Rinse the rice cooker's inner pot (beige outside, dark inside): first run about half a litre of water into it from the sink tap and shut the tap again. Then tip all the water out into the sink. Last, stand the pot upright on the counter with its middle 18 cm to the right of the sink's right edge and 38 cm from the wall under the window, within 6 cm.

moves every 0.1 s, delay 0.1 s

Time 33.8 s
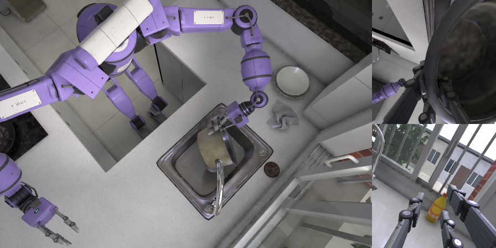C573 R392724218584501446448472419038e333658304 L528753321426555462566552446010e560693423

L480506496501504477500
L482506497501505477500
L484506498502506477500
L487506498502507478500
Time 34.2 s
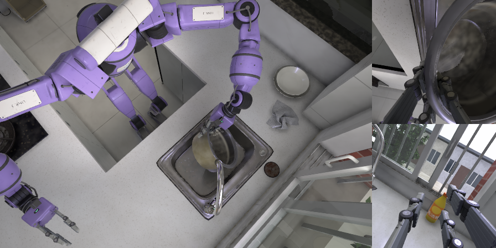C573 R392724218584501446448472419038e333658304 L520757320449580468578527443010e559681420

L490506499501508478500
L493507500501508478500
L494506499502509478500
L493506497502510479500
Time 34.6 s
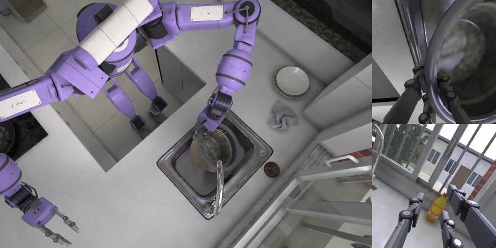C573 R392724218584501445448472419038e333658304 L516760320475593474576502435010e557672411

L487505492501512479500
L480504487501513480500e483485451
L470503478501515482500
L461501471500516485500
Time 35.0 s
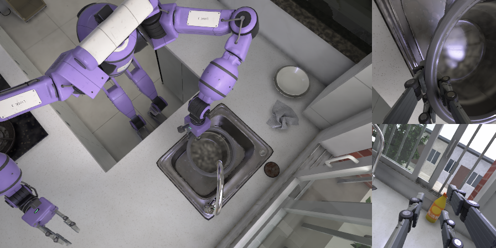C573 R392724218584501445448472419038e333658304 L509763315501598479560482422010e552666394

L455500466499516489500
L453498464499515494500e468498448
L453497463499514497500
L453497463498513499500
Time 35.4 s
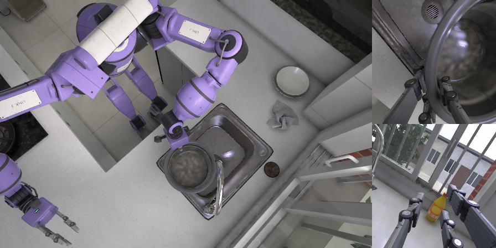C573 R392724217584501445448472419038e333658304 L489763301509597478538476410010e538664369

L454499464498512500500
L455500463498512500500e466508465
L455502462498511500500e463510465
L455504462498510500500e462514468
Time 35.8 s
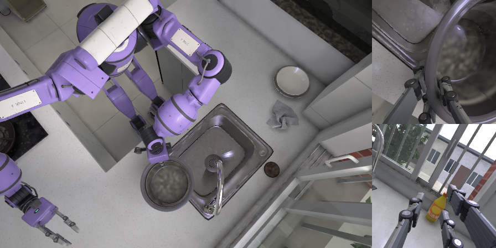C573 R392724218584501445448472419038e333658304 L468763285505597477520476405010e524668352

L459506463498509500500
L464509467498507500500
L472509472497505500500
L479508478497504500500
